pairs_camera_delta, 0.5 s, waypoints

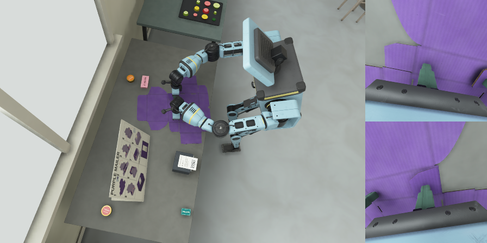R -58 -183 1640, -8 49 87, -6 -87 49, 0. L -52 -30 1583, -9 39 91, -5 -92 39, 0. Base. Camera 1464, 9 -39 -92

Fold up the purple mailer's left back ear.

R: position x=-1 y=+6 z=+10 rotation rx=+0.1 ry=-0.1 rz=+0.1 grip=+1 | L: position x=+7 y=+85 z=-46 rotation rx=+0.1 ry=+0.0 rz=+0.0 grip=+1 | base forward=+0 left=+0 turn_left=+0.0
